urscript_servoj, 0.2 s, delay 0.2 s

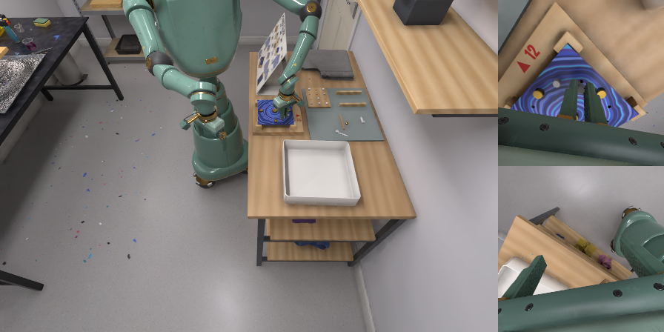R joints 65 3 -32 45 75 -128 -50, 598 -153 1058, 0 0 -100, -89 -45 0, 110. L joints 76 38 -116 86 96 -64 -101, 437 248 884, -1 0 -100, 14 -99 -1, 11. Torso joints 471. Base. Camera 1249 -270 1797, -54 22 -82, 39 92 -2
servoj([1.1382, 0.0458, -0.5630, 0.7922, 1.3159, -2.2266, -0.8813]) # right
rq_move(0) # right
servoj([1.3342, 0.6713, -2.0269, 1.4938, 1.6670, -1.1100, -1.7630]) # left
rq_move(230) # left
set_torso([0.471])
set_base([0.000, 0.000, 0.0000])

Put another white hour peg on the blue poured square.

servoj([1.3271, 0.6665, -2.0257, 1.4845, 1.6635, -1.1045, -1.7655]) # left
rq_move(242) # left
